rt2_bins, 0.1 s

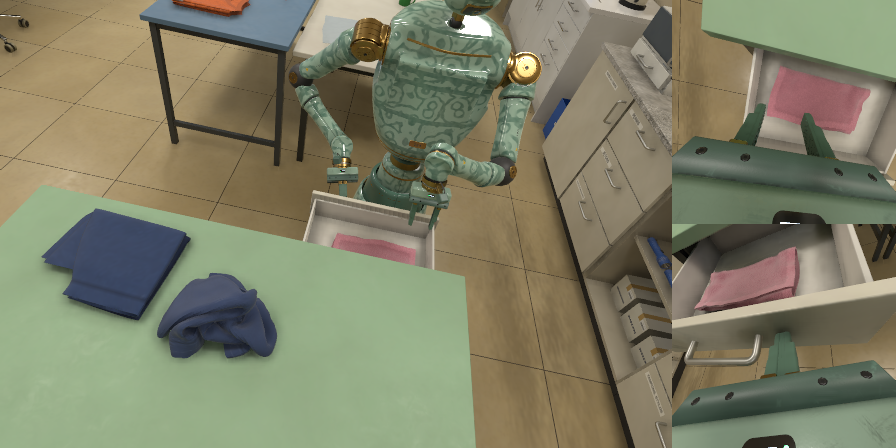R 309 -212 725, 79 24 -57, 20 -97 -14, 0. L 487 29 879, 26 2 -96, -1 -100 -2, 51. Base. Camera 1368 -221 1756, -68 0 -74, -15 98 14

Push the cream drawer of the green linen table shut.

0 136 128 128 128 128 128 255 128 128 128 128 128 128 138 128 128 128
